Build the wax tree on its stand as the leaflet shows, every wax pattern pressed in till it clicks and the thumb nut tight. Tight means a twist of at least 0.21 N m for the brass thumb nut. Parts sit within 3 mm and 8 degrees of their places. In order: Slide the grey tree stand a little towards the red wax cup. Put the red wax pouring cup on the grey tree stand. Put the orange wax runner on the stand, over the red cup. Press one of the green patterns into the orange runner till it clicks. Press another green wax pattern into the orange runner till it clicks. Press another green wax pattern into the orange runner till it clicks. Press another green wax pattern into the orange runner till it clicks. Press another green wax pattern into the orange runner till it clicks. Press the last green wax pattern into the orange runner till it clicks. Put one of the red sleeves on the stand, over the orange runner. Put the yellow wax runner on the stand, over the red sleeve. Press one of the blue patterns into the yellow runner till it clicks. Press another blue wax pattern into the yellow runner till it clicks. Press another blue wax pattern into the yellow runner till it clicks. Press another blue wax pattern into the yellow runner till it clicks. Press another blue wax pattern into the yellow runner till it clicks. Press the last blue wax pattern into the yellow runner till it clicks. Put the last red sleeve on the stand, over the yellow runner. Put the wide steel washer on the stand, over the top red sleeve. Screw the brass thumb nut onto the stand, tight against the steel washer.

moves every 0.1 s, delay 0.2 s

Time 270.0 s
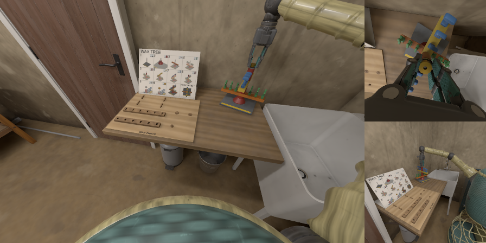C543 R598551423499600501585501447027e648519316

R499499500499551500500
R499499500499552500500e496492498
R499499500499551500500
R499499500499551500500e496491498
R499499500499551500500
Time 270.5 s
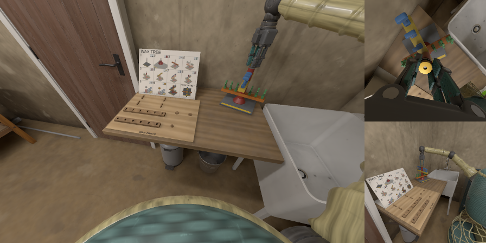C543 R598551423499600501503501400027e646514315

R499499500499552500500e495490498
R499499500499551500500
R499499499499551500500e494490498
R499499499499551500500
R499499499499551500500e494490498
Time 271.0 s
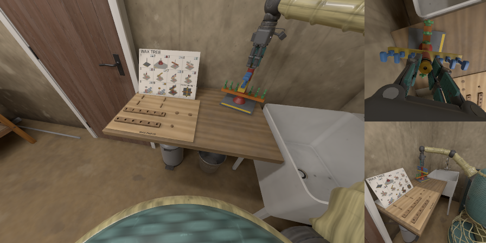C543 R598551423499600501419500441027e644509313

R499499499499552501500
R499499499499551501500
R499499499499552501500e493488497
R499499499499553500500
R499498499499554500500e491487496
